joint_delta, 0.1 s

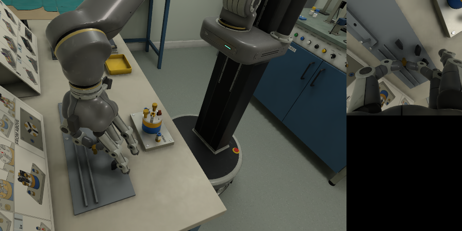R joints -9 61 20 59 -40 75 -123, 737 230 892, -1 0 -100, -65 76 1, 7, tips 0 -16 158, 30 95 176, 0 14 160, -30 95 176. Torso joints 774. Base. Camera 841 601 1357, -51 -55 -66, -81 56 16

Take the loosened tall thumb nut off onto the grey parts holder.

R500500500509501484509493t500504497i500500500m500493496r500499500 B500500500
